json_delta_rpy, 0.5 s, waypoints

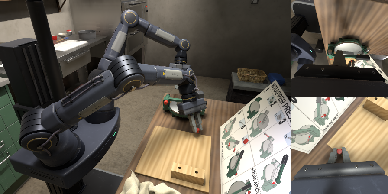R 551 114 46, 38 -36 -85, -73 -69 -3, 17. L 418 361 105, 3 -58 -82, 100 6 0, 0. Base. Camera 544 -548 562, -28 82 -50, 95 31 -1

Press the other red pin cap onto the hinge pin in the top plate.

{"right": {"position": {"x": 1.8, "y": 32.4, "z": 6.3}, "rotation": {"roll": 23.8, "pitch": 12.9, "yaw": -6.9}, "grip": 0.00}, "left": {"position": {"x": 106.1, "y": -5.7, "z": -38.6}, "rotation": {"roll": 0.1, "pitch": -0.1, "yaw": 0.1}}}
